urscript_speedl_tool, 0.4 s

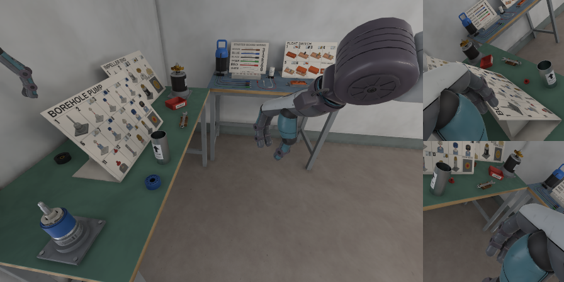R 153 282 352, -1 100 0, -35 0 93, 34, tips 21 31 153, 34 85 155, 9 85 154. L -484 166 391, 4 100 2, -42 3 -91, 72, tips 21 -11 153, 34 -104 155, 9 -104 155. Base. Camera 494, 0 60 80, 100 0 0

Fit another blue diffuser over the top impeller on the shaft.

speedl(in_tool([0.000, 0.000, 0.000, 0.00, 0.00, 0.00]), a=5) # right
rq_move(183) # right
set_thumb([0.000, 0.000, 0.000]) # right
set_index([0.000, 0.000, 0.000]) # right
set_middle([0.000, 0.000, 0.000]) # right
speedl(in_tool([-0.167, -0.159, 0.064, -0.01, -0.02, -0.58]), a=5) # left
rq_move(100) # left
set_thumb([0.000, 0.000, 0.000]) # left
set_index([0.000, 0.000, 0.000]) # left
set_middle([0.000, 0.000, 0.000]) # left
set_base([0.000, 0.000, 0.000])
